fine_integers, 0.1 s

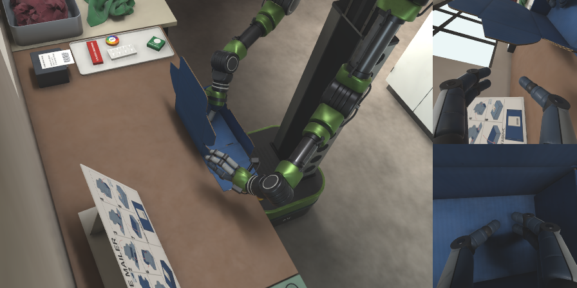R 475 -30 22, 45 -13 -89, 4 -99 16, 19, tips 0 -17 145, 12 19 147, -12 19 147. L 557 240 151, 52 -85 -5, -17 -4 -98, 48, tips 0 33 145, 12 -32 147, -12 -31 147. Base. Camera 967 818 1223, -34 -48 -81, -90 41 14
47519,-3029,2210,29122,1096,6799,1879,0,-1660,14455,1151,1926,14694,-1151,1932,14700,55729,24037,15098,-7381,19755,-19659,4760,0,3296,14521,1151,-3207,14695,-1151,-3141,14660,0,0,0

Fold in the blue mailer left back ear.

47309,-3341,819,29062,1129,6575,3391,0,-3308,14905,1151,1893,14690,-1152,1735,14746,50676,23474,12570,403,22386,-18919,4809,0,3262,14489,1151,-3231,14686,-1151,-3150,14654,-17,13,3
